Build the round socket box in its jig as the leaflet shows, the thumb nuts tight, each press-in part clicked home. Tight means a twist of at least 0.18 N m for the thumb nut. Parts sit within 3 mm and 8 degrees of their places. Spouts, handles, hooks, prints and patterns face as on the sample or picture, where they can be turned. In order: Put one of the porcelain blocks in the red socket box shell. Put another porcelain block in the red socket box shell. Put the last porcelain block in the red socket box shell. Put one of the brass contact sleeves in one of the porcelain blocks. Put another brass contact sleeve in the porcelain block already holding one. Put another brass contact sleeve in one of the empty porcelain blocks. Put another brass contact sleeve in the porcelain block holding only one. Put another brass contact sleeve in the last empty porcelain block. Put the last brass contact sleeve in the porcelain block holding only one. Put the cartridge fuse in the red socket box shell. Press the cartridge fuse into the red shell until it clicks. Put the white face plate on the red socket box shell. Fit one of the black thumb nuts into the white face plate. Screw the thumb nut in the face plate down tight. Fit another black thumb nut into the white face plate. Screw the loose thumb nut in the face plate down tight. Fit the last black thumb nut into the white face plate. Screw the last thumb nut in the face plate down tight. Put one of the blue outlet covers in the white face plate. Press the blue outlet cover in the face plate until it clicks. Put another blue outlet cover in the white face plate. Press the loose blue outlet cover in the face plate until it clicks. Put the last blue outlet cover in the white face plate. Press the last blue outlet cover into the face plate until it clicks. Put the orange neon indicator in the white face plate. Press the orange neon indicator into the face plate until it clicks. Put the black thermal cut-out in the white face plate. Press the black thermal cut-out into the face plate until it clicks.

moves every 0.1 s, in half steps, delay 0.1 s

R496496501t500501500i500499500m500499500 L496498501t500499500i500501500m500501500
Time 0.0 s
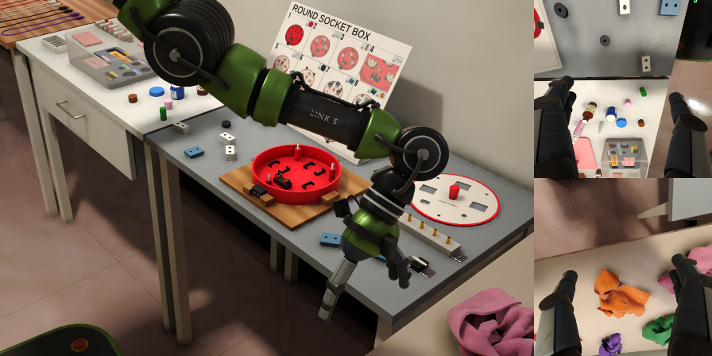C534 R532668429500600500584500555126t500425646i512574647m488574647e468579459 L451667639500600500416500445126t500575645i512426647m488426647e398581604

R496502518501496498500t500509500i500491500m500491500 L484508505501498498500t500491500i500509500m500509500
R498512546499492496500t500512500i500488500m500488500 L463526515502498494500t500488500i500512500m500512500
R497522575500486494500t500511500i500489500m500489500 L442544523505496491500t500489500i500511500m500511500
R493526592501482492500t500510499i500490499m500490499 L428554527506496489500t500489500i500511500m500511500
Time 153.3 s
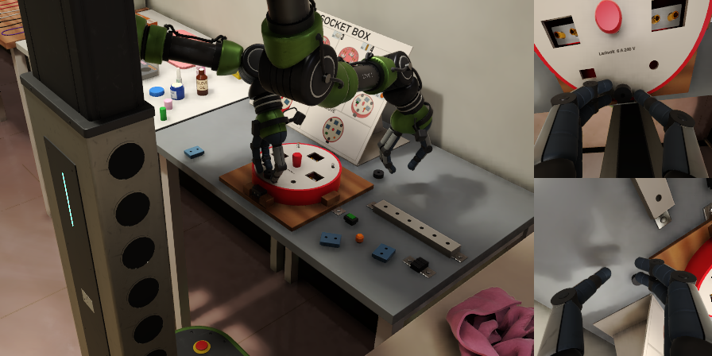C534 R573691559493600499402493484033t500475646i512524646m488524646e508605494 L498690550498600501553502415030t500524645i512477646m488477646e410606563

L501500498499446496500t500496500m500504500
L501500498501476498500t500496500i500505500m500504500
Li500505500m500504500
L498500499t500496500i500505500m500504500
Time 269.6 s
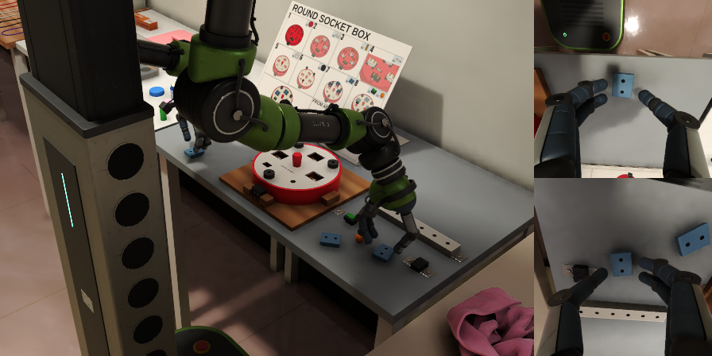C534 R555699499498600502420498560042t500470646i512529647m488529647e477605465 L452698597501600498441502581043t500531645i512471647m488471647e396601547

R501522498t500505500i500496500m500496500
R501516498i500495500m500495500
R498510499t500506500i500495500m500495500
R498506499t500506500i500495500m500495500
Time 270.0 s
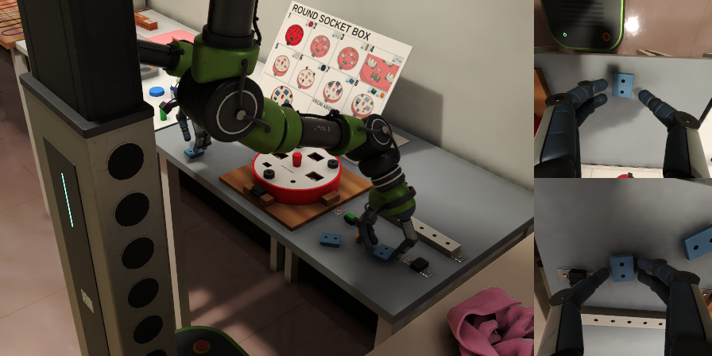C534 R555702499498600502420497560037t500473646i512527647m488527647e478606467 L452698597501600498441502581043t500531645i512471647m488471647e396601547

R498502499t500506500i500495500m500495500
Rt500501500i500495500m500499500
Rt500504498i500498499m500498499
Rt500509497i500495498m500494498
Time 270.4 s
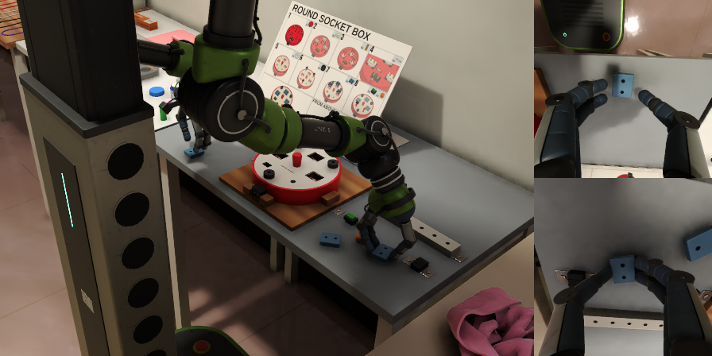C534 R555703499498600502420498560030t500476646i512523647m488524647e478606467 L452698597501600498441502581043t500531645i512471647m488471647e396601547

Rt500512495i500493497m500492497
Ri500492498m500492498
Rt500511497
Rt500510498i500491498m500491498
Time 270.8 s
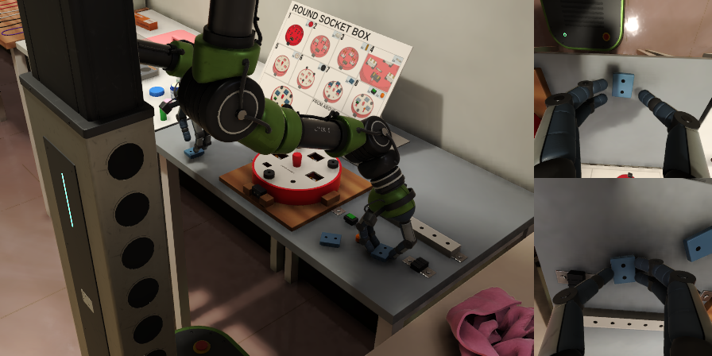C534 R555703499498600502420498560028t500479644i512524646m488524646e478606467 L452698597501600498441502581043t500531645i512471647m488471647e396601547

R500498500
R500492500
R496484505500492500500
R488474517500478500500
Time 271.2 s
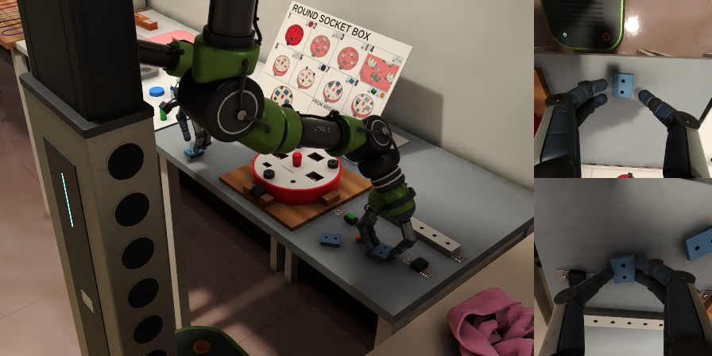C534 R555702499498600502419498559028t500479645i512523647m488523646e478606466 L452698597501600498441502581043t500531645i512471647m488471647e396601547

R479470531500464500500
R472468548500460500500
R465470556502458501500
R463472562502458501500
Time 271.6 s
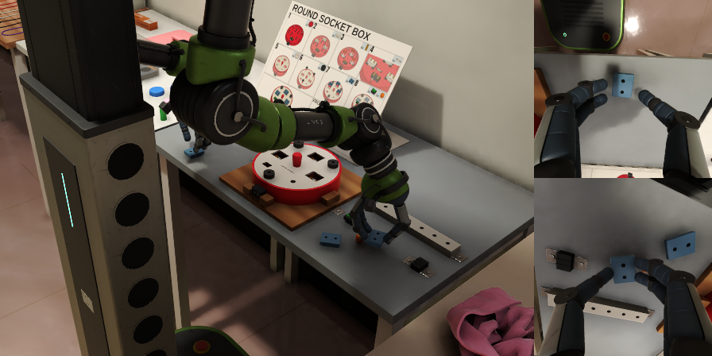C534 R551697505498600501409498542028t500479645i512523647m488523646e476605463 L452698597501600498441502581043t500531645i512471647m488471647e396601547

R463474564501458503500
R463476564501458503500
R461478563501458503500
R460478565500458500500
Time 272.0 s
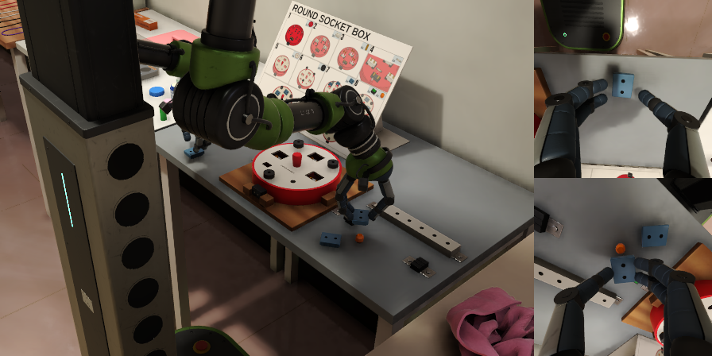C534 R544692517497600500401497517028t500479645i512523647m488523646e478604458 L452698597501600498441502581043t500531645i512471647m488471647e396601547

R460478565500458500500
R461480567502458501500
R460482565501458503500
R460482565501458503500
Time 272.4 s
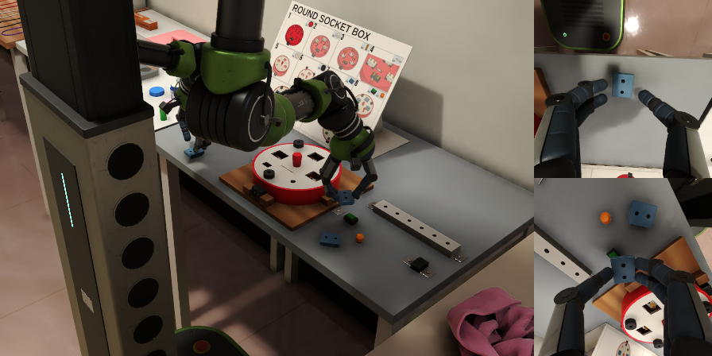C534 R537689529497600499401497490028t500479645i512523647m488523646e483604455 L452698597501600498441502581043t500531645i512471647m488471647e396601547

R461482567501458503500
R461484567502458501500
R460486565500458500500
R461490563500460500500
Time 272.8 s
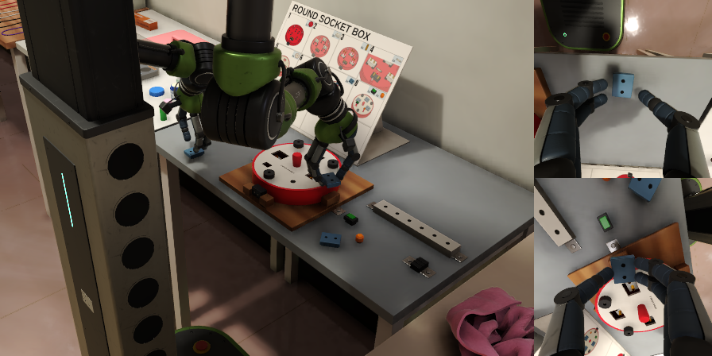C534 R530686541497600499407496464028t500479645i512523647m488523646e487605457 L452698597501600498441502581043t500531645i512471647m488471647e396601547

R464496558499460502500
R472504548501458503500
R481508532501466503500
R491508516502480501500
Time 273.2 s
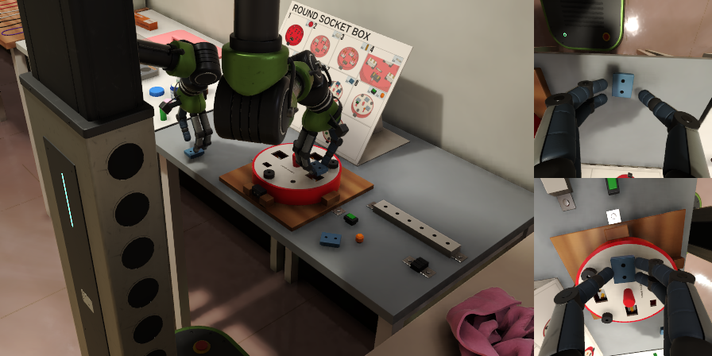C534 R524685551497600497419496441028t500479645i512523647m488523646e491606461 L452698597501600498441502581043t500531645i512471647m488471647e396601547

R496506505
hold
hold
hold
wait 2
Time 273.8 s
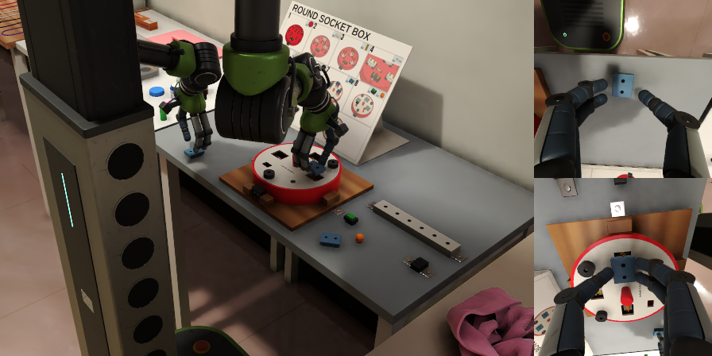C534 R524686553497600498423496437028t500479645i512523647m488523646e491607462 L452698597501600498441502581043t500531645i512471647m488471647e396601547

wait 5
R499506496501502503500
R502514494
R502516494501502503500
R501512498
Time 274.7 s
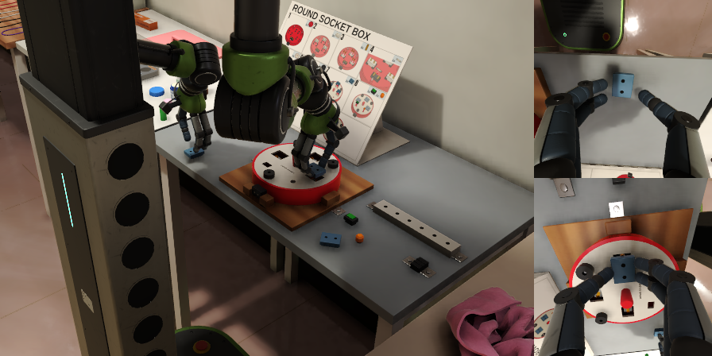C534 R524688552496600498422495437028t500479645i512523647m488523646e491607462 L452698597501600498441502581043t500531645i512471647m488471647e396601547

R499510497502500501500
R498508499
R499506497
R500502500
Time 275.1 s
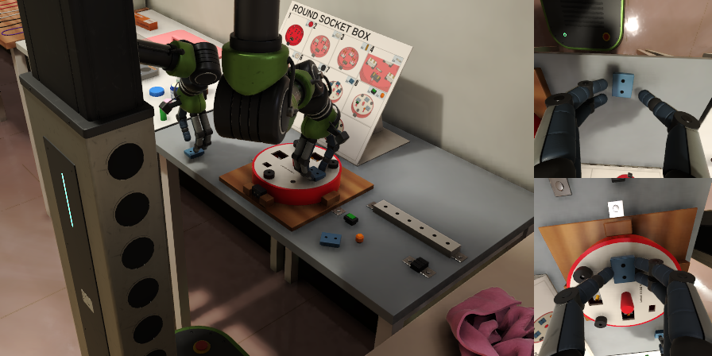C534 R524690552495600499422496438028t500478645i512523647m488523646e491607462 L452698597501600498441502581043t500531645i512471647m488471647e396601547

hold
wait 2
Rt500505499i500495499m500495499
Rt500499500i500499500m500499500
Rt500499500i500502500m500502500
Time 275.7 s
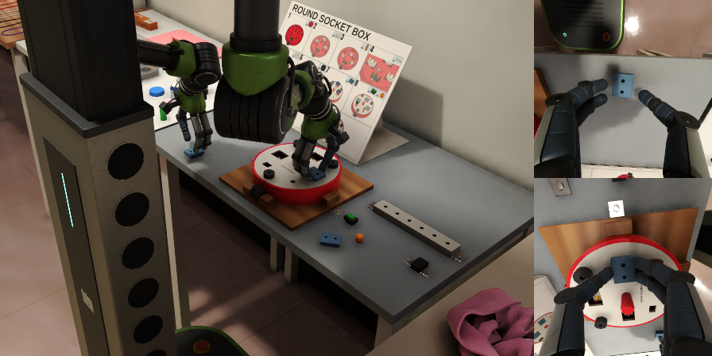C534 R524690552495600499422496437028t500478646i512523647m488523647e491607463 L452698597501600498441502581043t500531645i512471647m488471647e396601547

Rt500498500i500503500m500503500
Rt500498500i500504500m500504500
hold
Rt500497500i500500499m500500499
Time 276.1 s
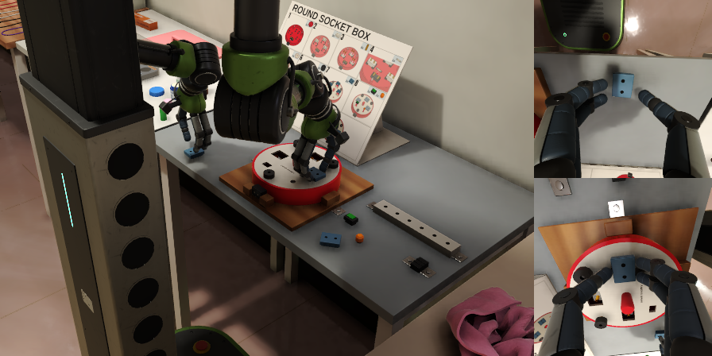C534 R524690552495600499422496437034t500476646i512526647m488526647e491607463 L452698597501600498441502581043t500531645i512471647m488471647e396601547

Ri500499500m500499500
R499496497
R499488497
R500482500
R500478500
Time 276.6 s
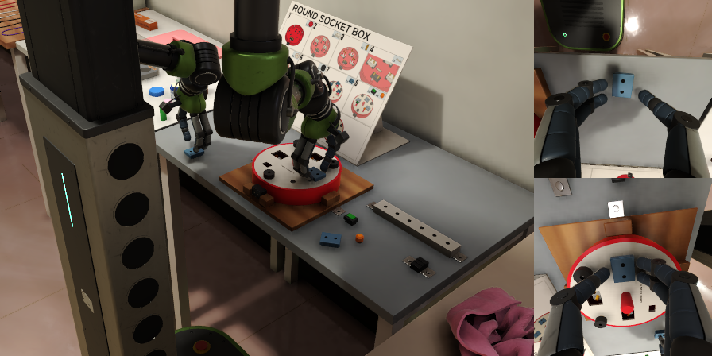C534 R524689552495600499422496437037t500473646i512526647m488526647e491607462 L452698597501600498441502581043t500531645i512471647m488471647e396601547

R495480496497500501500t500502500i500498500m500498500
R487488489492500504500t500505498i500497499m500497499
R482494484489500507500t500504500i500496500m500497500
R479498481488500511500t500503499i500498499
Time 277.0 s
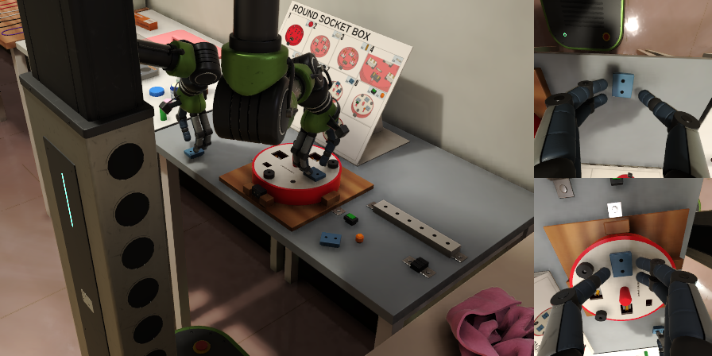C534 R523686551494600498422494438034t500475646i512525647m488525647e490606461 L452698597501600498441502581043t500531645i512471647m488471647e396601547

R482500486491500510500t500506499i500495499m500495499
R490506492t500501500i500499500m500499500
R497510497497500501500t500504499i500497500m500497499
R501512498t500498501i500500501m500500501
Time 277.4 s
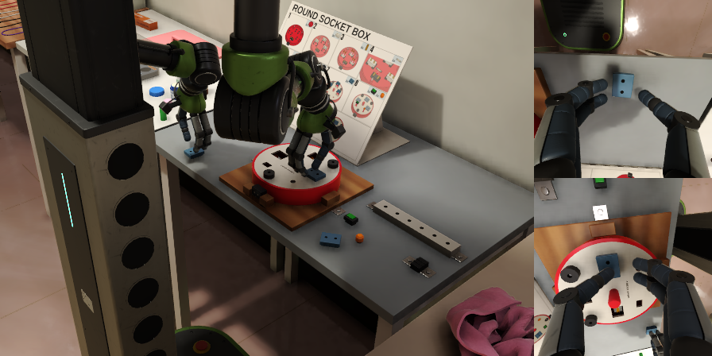C534 R520686549489599492423486438025t500480645i512521646m488521646e491606462 L452698597501600498441502581043t500531645i512471647m488471647e396601547

R500512500t500502500i500498500m500498500
R500512500t500498501i500500501m500500501
R500514500t500497501
R499516497t500495502i500501500
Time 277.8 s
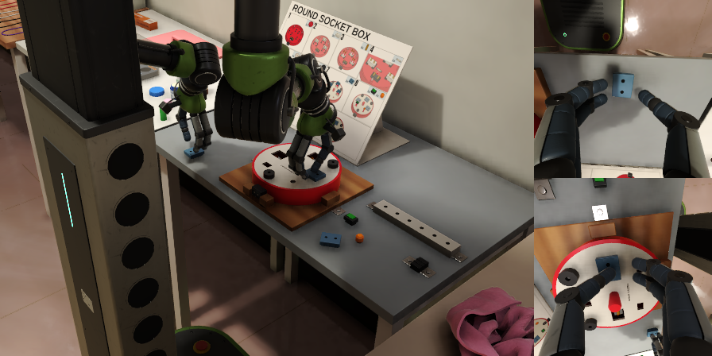C534 R520688549489599491423486438022t500482644i512520646m488521646e491607463 L452698597501600498441502581043t500531645i512471647m488471647e396601547

R499520497
R499522497t500493503
R497524497t500491503
Rt500489504
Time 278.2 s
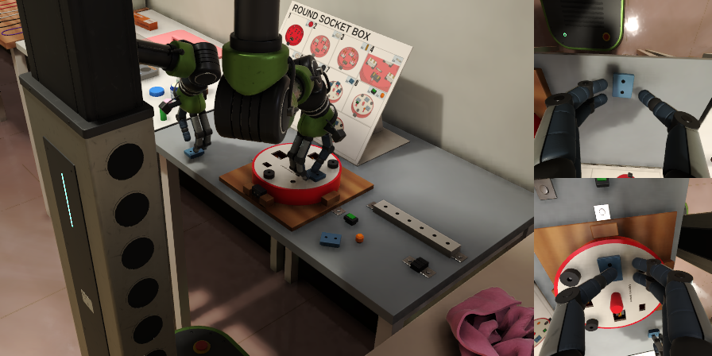C534 R521689549490599492422488438020t500484643i512521646m488521647e491607463 L452698597501600498441502581043t500531645i512471647m488471647e396601547

Rt500487505
Rt500486505
Rt500484505
Rt500483506
R496518494t500481506
R496508494t500480506
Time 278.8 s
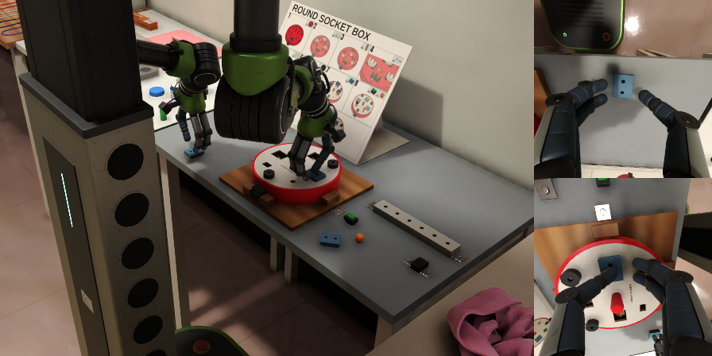C534 R521689549491599493422488438020t500484643i512521646m488521647e491607463 L452698597502600498441502581043t500531645i512471647m488471647e396601547

R496500494t500480506
R497494497t500480505
R498488499t500481504 L502500501
R500478500
